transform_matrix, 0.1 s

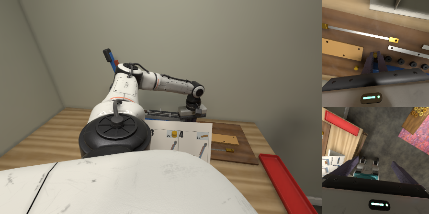R 435 -72 460, 0 0 -100, 0 -100 0, 128. L 335 621 40, -1 0 -100, -100 -2 1, 15. Base. Head 80 32. Camera 86 88 566, 15 83 -53, 98 -18 0
right matrix: 1.000 0.000 0.000 0.435 0.000 -1.000 0.000 -0.072 0.000 0.000 -1.000 0.460; gripper: 0.128
left matrix: 0.017 -1.000 -0.007 0.335 -1.000 -0.017 -0.004 0.621 0.004 0.008 -1.000 0.040; gripper: 0.015
base: 0.000 0.000 0.000
head: 1.389 0.560

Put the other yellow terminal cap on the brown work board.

left matrix: -0.010 -1.000 0.003 0.336 -1.000 0.010 0.003 0.621 -0.003 -0.003 -1.000 0.025; gripper: 0.032
